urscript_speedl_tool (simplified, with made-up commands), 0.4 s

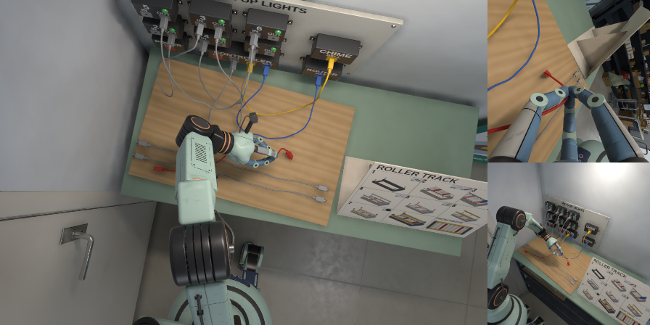R 103 1015 101, 82 55 -15, 12 -41 -90, 0, tips 0 -7 148, 5 2 148, -5 4 147. Base. Camera 2015, 2 100 8, 100 -2 0

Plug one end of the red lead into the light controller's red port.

speedl(in_tool([-0.143, -0.082, -0.029, -0.02, 0.03, 0.01]), a=5)
rq_move(213)
set_thumb([0.000, 0.000, 0.000])
set_index([0.000, 0.000, 0.000])
set_middle([0.000, 0.000, 0.000])
set_base([0.000, 0.000, 0.000])
